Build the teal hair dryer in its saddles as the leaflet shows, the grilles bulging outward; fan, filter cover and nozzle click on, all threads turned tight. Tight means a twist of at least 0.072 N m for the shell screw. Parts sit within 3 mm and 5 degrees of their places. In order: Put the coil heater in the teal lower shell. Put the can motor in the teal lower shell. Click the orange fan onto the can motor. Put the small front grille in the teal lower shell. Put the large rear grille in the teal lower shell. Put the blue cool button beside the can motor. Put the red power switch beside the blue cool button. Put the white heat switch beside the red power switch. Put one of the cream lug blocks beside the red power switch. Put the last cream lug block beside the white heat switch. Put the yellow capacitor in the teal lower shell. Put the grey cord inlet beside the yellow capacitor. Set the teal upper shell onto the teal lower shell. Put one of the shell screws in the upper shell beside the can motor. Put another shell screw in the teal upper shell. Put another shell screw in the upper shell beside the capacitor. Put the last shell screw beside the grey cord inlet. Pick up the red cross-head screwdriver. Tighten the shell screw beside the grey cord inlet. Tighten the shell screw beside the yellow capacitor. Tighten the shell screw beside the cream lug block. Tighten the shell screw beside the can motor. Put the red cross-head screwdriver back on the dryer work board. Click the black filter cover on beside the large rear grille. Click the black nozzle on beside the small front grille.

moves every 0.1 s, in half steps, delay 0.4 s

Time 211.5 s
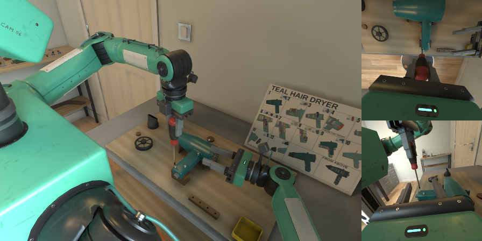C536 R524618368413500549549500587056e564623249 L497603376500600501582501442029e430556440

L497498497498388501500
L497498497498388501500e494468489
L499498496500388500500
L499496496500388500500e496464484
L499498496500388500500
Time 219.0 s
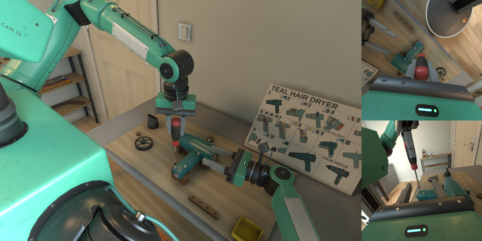C536 R524618368413500549549500587056e564623249 L498603375500600501401500513029e424519422

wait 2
L496504500499502498500
L496512500499510498500
L496508500499550498500
L495502498500592500500e509542531
L495500498498608501500
L495502498498610501500e507548531
L493502498498610501500
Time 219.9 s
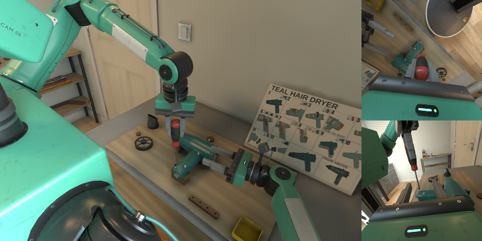C536 R524618368413500549549500587056e564623249 L498604375500600501401500516029e424520423

L493500498498612501500e506548528
L494502500498612501500
L494502500498612501500e508548522
L494502500498612501500
L494500500498610501500e507538514
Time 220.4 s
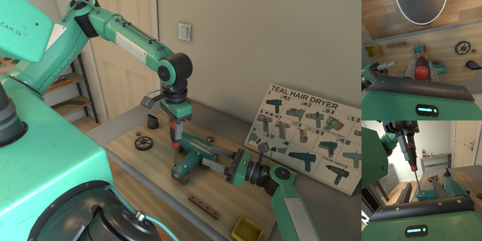C536 R524618368413500549549500587056e564623249 L497605375501600501459499591029e426531431

L494500500498610501500
L494500500500612500500
L496500501500612500500e509540512
L496500501499612503500
L496500501499612503500e509534507
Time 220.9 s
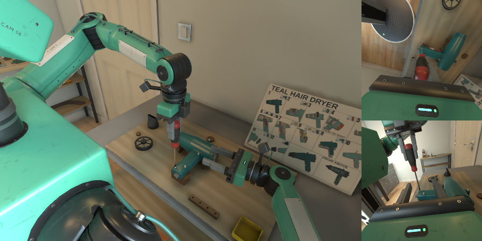C536 R524618368413500549549500587056e564623249 L497605375501600501560499580029e427543436

L496500501500612500500
L496500501500612500500
L498500501501612502500e511530502
L500500500501612502500
L497500499500610500500e509526501
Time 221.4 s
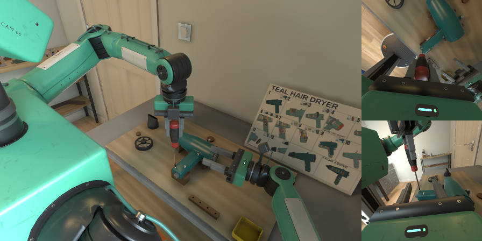C536 R524618368413500549549500587056e564623249 L497605376501600501597500474029e429554440

L497500499500610500500
L499500498500604500500
L497494499500566500500
L497488499500514500500e501492497
L496488500501454502500e499478496
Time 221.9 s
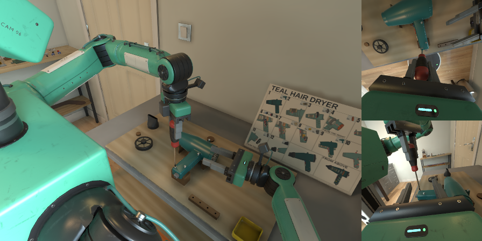C536 R524618368413500549549500587056e564623249 L498605376501600501534500406029e431560440

L496490500500410500500e495476498
L496494501500392500500e491474499
L494498502500388500500
L494498500500388500500e492474496
L493498498500388500500
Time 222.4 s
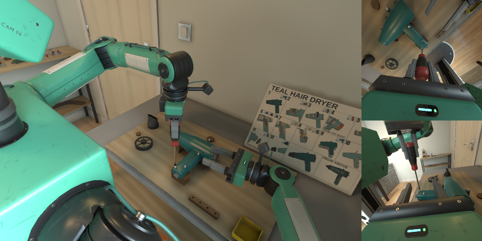C536 R524618368413500549549500587056e564623249 L498603376500600501500501400029e432562440

L495496498500388500500e493470494
L495498498499388503500
L497498497501388502500e495468491
L497498497500388500500
L497496497500388500500e492466490
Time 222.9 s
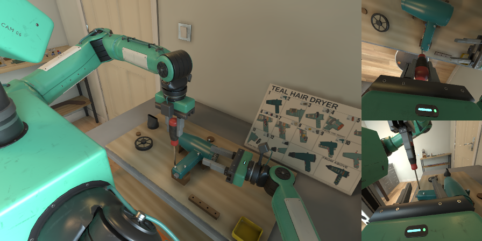C536 R524618368413500549549500587056e564623249 L497603376500600501587500451029e429554439

L497496497500390500500
L499498496500390500500e495464487
L499498496498388501500
L499496498500388500500e497460480
L499498498500388500500
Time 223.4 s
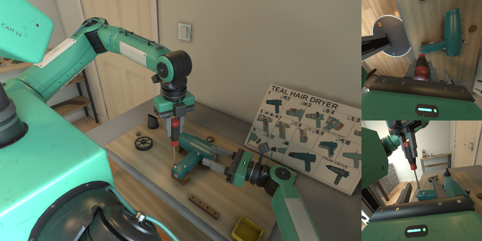C536 R524618368413500549549500587056e564623249 L497603375500600500584500554029e427545437

L499498498500388500500e494460479
L500498500498388501500
L500496500498388501500e494458472
L498498501500388500500
L498496501500388500500e496454465
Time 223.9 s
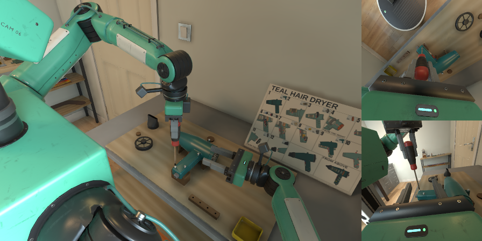C536 R524618368413500549549500587056e564623249 L497603374500600500482500598029e425531431

L499496503500396500500
L499498503500436500500
L498498501500478500500
hold
hold
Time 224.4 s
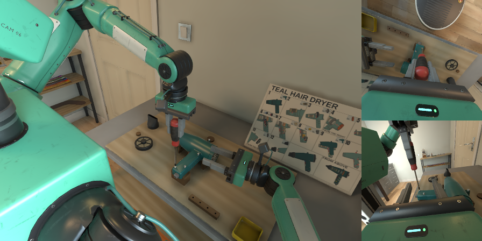C536 R524618368413500549549500587056e564623249 L498603375501600500405500531029e423519422

L496508500500502500500
L496514500500512500500
L495510498500552500500e509526518
L495502498500592500500e509538529
L495500498500608500500
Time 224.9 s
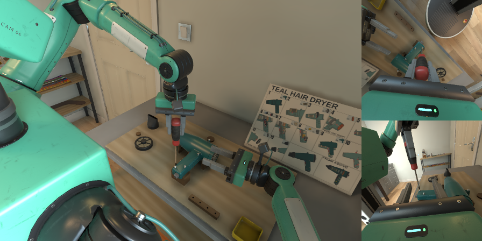C536 R524618368413500549549500587056e564623249 L498603375501600500401501512029e423518422

L494500500499610498500e506552534
L494500500497610499500
L494500500500612500500e508548527
L494500500500612500500
L494500500500612500500e507544523
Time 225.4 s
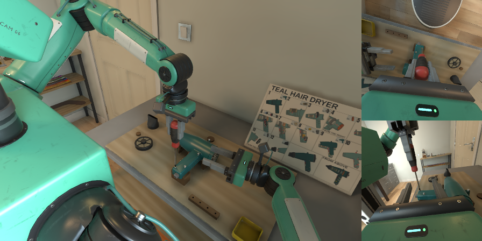C536 R524618368413500549549500587056e564623249 L498605375500600501425499566029e425525427

L494500500500612500500
L494500502500612500500e508542516
L494500502498610501500
L496500501500610500500e509538512
L496500501500612500500
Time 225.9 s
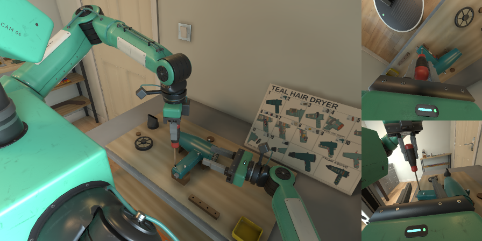C536 R524618368413500549549500587056e564623249 L497605375501600501522499598029e426538434

L496500501500612500500e508536510
L496502501500612500500
L498502501500612500500e510532505
L498502501500612500500
L500502500500612500500
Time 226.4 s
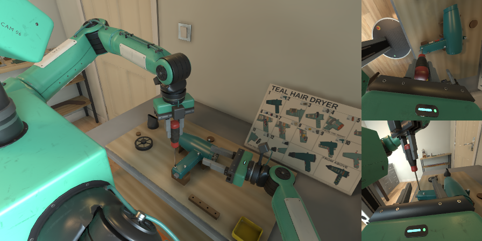C536 R524618368413500549549500587056e564623249 L497605376501600500596499527029e428548438

L500502500500612500500e511532502
L500502500500612500500
L499502498500610500500
L499500498500604500500e510520498
L497496499500564500500
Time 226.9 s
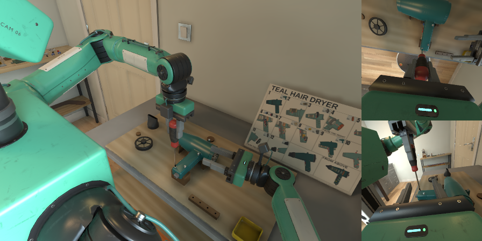C536 R524618368413500549549500587056e564623249 L497605376500600500561500421029e430558440

L496490500500514500500
L496488500500456500500
L496490500500410500500
L494494500500390500500e492470496
L494496500501388502500
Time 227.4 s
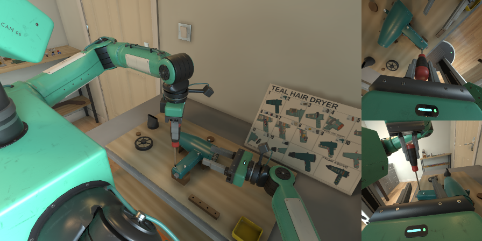C536 R524618368413500549549500587056e564623249 L498605376500600500485500401029e432562440

L494496500501390502500
L496498500500388500500e490472497
L495498498500388500500
L495498498500388500500e493468492
L495498498500388500500
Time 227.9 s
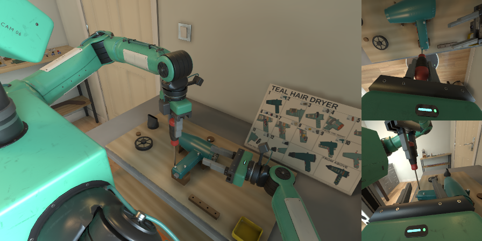C536 R524618368413500549549500587056e564623249 L497603376500600500559500419029e430556440

L495496498501388502500e494466489
L497498497498388501500
L497498497500388500500e495464487
L497498497501388502500
L499496496500388500500e496462482
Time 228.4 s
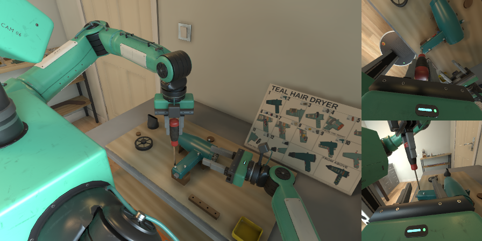C536 R524618368413500549549500587056e564623249 L497603376500600500599499514029e428548438

L499498498500388500500
L499498498498388501500e494460479
L499498498498388501500
L499496498500388500500e496458474
L500496500500390500500
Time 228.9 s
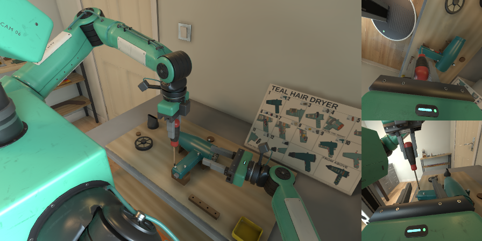C536 R524618368413500549549500587056e564623249 L497603375500600501535499594029e426537434

L500496500500390500500e497456469
L500498500500388500500
L500498500500396500500e497458465
L498498501500436500500
L498496501500478500500
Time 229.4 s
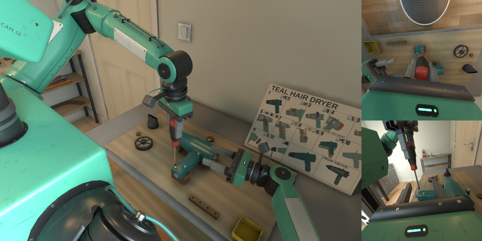C536 R524618368413500549549500587056e564623249 L497603375500600500426500568029e424523425

hold
hold
hold
hold
L496506500500502500500
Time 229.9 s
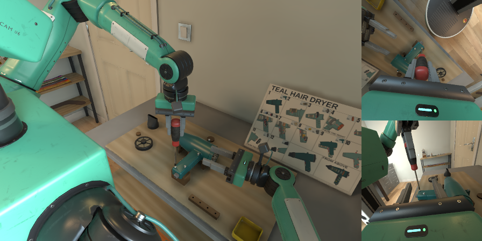C536 R524618368413500549549500587056e564623249 L498603375500600500401500513029e423517420

L494514500500510500500
L494510500499544498500
L495504498500580500500e507538529
L496502500500596500500
L494502500500598500500e506544532
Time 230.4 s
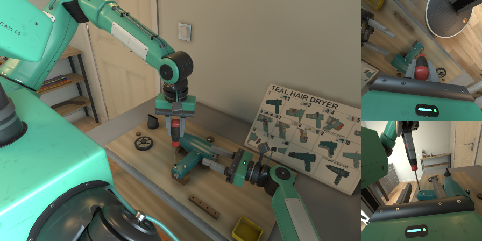C536 R524618368413500549549500587056e564623249 L498604375500600500401500514029e424517421

L494502500498598501500
L494502500500598500500e508544527
L494502500500598500500
L494502500500594500500e506540521
L494502500500576500500
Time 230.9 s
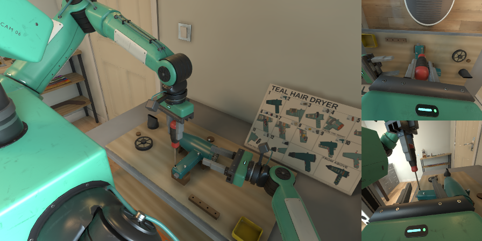C536 R524618368413500549549500587056e564623249 L497605375501600500440500580029e425526427

L494502500498558501500
L494502500499550503500
L494502500501548502500e507518506
L494502500501546502500
L494502500501546502500
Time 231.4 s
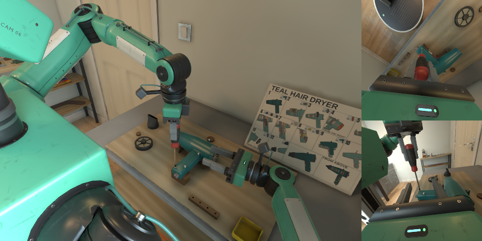C536 R524618368413500549549500587056e564623249 L497605375501600500517499598029e426536433

L494502500499548503500
L494502502499548503500e506516504
L494502500499546503500
L496502500501544502500
L496502500501534502500
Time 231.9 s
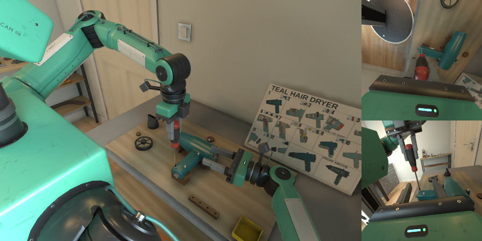C536 R524618368413500549549500587056e564623249 L497605375501600500563499578029e426542436

L496502500499522503500
L494502500499516503500
L494502500501516502500
L494502500501516502500
L496502500499518503500
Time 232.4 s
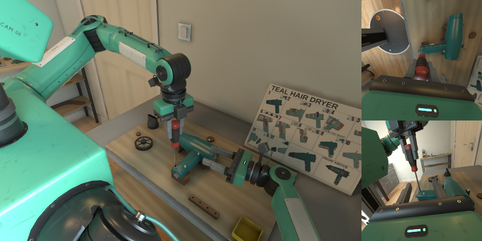C536 R524618368413500549549500587056e564623249 L497605376501600500585499553029e427544437

L496502501499528503500
L496502500501540502500e505512502
L494502500501546502500
L494502500501546502500
L496502501499546503500
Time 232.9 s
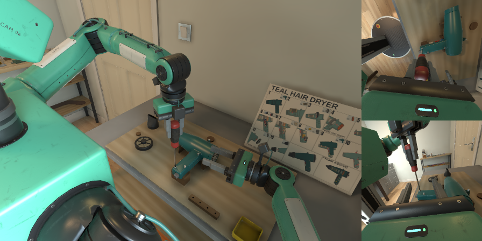C536 R524618368413500549549500587056e564623249 L497605376501600500594499535029e427547438

L496502501499548503500e505514502
L496502500501548502500
L496502500501546502500
L496502500501546502500
L496502501500548500500
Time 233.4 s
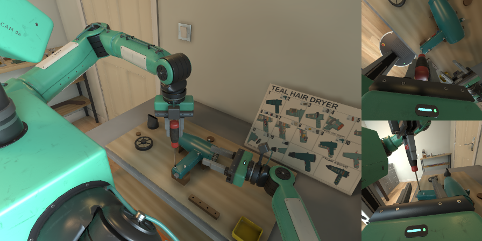C536 R524618368413500549549500587056e564623249 L497605376501600500600499496029e428550439

L496502501500548500500
L496502501501546502500e506512500
L496502500501546502500
L496502500501546502500
L496502500500548500500
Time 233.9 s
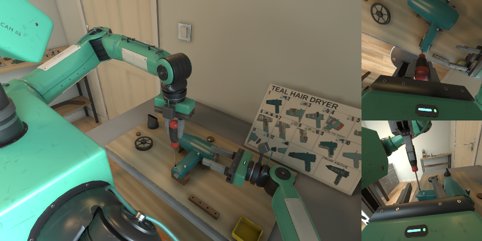C536 R524618368413500549549500587056e564623249 L497605376501600500588499452029e429554440

L496504500500548500500e504512500
L496504500501548502500
L497504499501546502500
L497504499501534502500
L496498500500488500500
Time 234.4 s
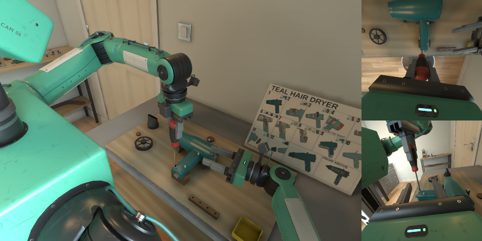C536 R524618368413500549549500587056e564623249 L497605376501600500559499419029e430557440

hold
hold
L497498499
hold
hold
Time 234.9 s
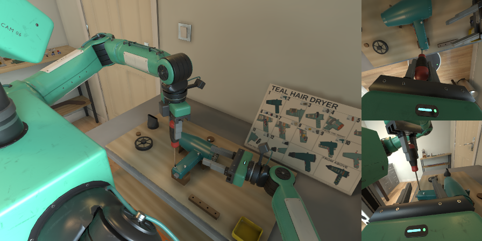C536 R524618368413500549549500587056e564623249 L497605376501600500545500411029e430559440

L498494501
L496490501
L496488500
L497488499500492500500
L499488498500476500500
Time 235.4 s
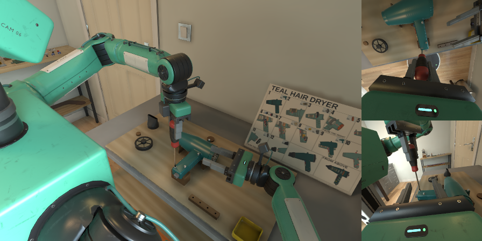C536 R524618368413500549549500587056e564623249 L498605376501600500545500411029e430559440

L499490498500452500500e497482497
L501494497500424500500e497472493
L503496497500406500500
L503496497500400500500
L504496499501398502500e500470489
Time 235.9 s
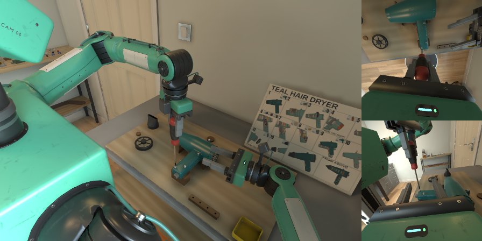C536 R524618368413500549549500587056e564623249 L498602376501600500557500418029e430557440

L504498499501396502500
L503496497500396500500e500468487
L503496497500396500500
L504496499500396500500e501468485
L506498498498398501500
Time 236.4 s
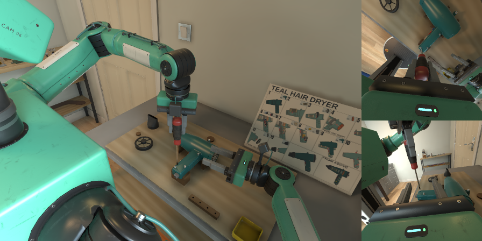C536 R524618368413500549549500587056e564623249 L499602375500600501600500495029e430549437

L506498498498398501500e500468483
L506498500500396500500
L506494500500396500500e500464478
L506496498500396500500
L504496500500398500500e500466477
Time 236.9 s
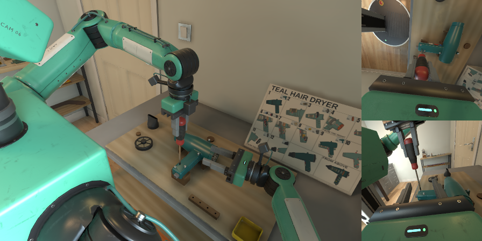C536 R524618368413500549549500587056e564623249 L501602375500600500558500581029e429540434

L504498500500398500500
L504496500500396500500e500462470
L504496500500396500500
L504496500500398500500e501462468
L504498500500398500500
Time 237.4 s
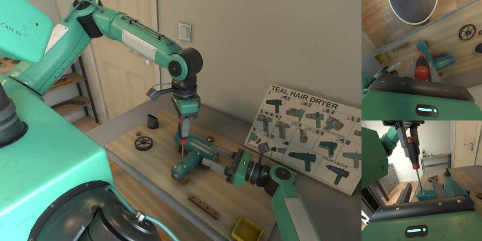C536 R524618368413500549549500587056e564623249 L504601375500600500463500593029e429530427

L504498500500408500500e500468466
L502502499499432498500
L500504500499458498500
L496502501500482500500
hold
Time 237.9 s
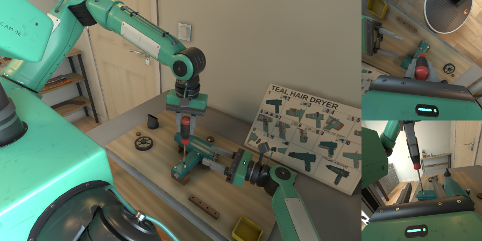C536 R524618368413500549549500587056e564623249 L506601375500600500402500521029e429519419

L497498499500500500500
hold
L498498501500498500500
L499502503500494500500
L499506503
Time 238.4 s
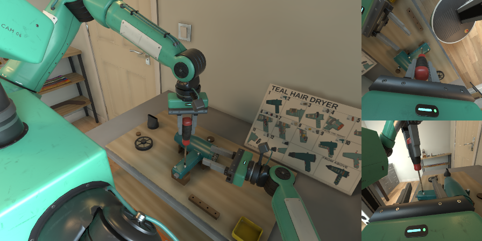C536 R524618368413500549549500587056e564623249 L506602375500600500400500494029e428515415

L498510501500504500500
L496510500500528500500e508514510
L496504500500568500500e507528525
L493502498499598498500
L493502498499610498500e507550540
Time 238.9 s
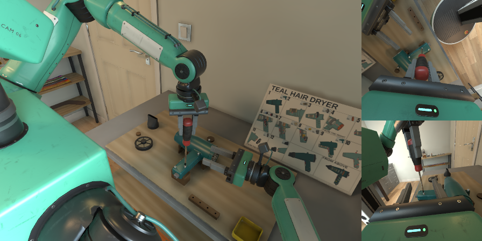C536 R524618368413500549549500587056e564623249 L507603375500600500400500491029e429516415

L494502500498612501500
L494502500498612501500e508548533
L494502500500612500500
L494502500500612500500
L494502500500612500500e507546525
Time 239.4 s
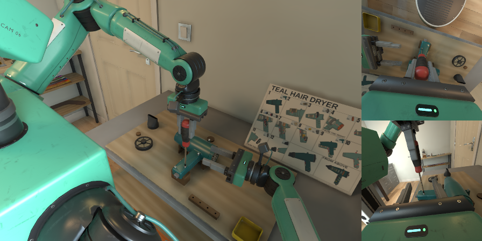C536 R524618368413500549549500587056e564623249 L506604375501600501423500564029e430523422

L494502502500612500500
L494502502500612500500e509542518
L495502504501612502500
L497502503501612502500e509540514
L497502503500612500500
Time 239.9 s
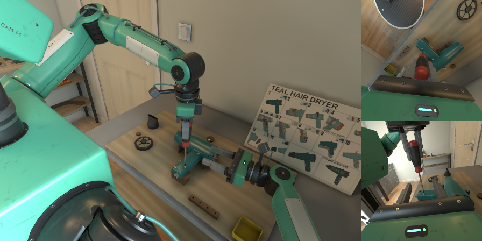C536 R524618368413500549549500587056e564623249 L506604375501600501520499598029e431535430

L496502501500612500500e509538512
L496502501500612500500
L498502501502612499500e509532507
L499502503500612500500
L499502503500612500500e508532505
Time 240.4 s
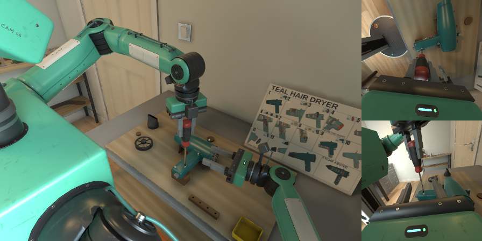C536 R524618368413500549549500587056e564623249 L506604376501600500596499529029e433546434

L498502501500612500500
L499502498502612499500e508528504
L499502498502612499500
L499502498499594498500
L497502499499550498500e503512501
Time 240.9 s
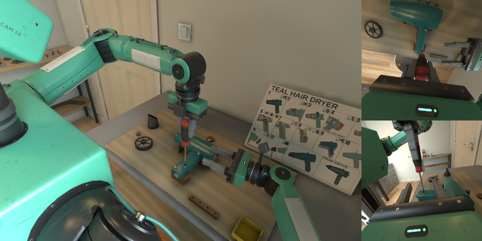C536 R524618368413500549549500587056e564623249 L506604377500600500571500429029e435554436

hold
hold
L497496499500500500500
L497490499500492500500
L497488499500452500500
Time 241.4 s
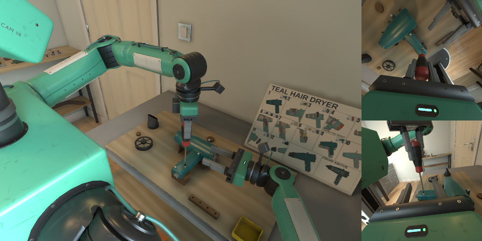C536 R524618368413500549549500587056e564623249 L507604376501600500503500400029e436560437

L496490500500408500500e495476498
L494494500500390500500e492470496
L494496500501390502500
L494498500501390502500e494476496
L496498500500388500500
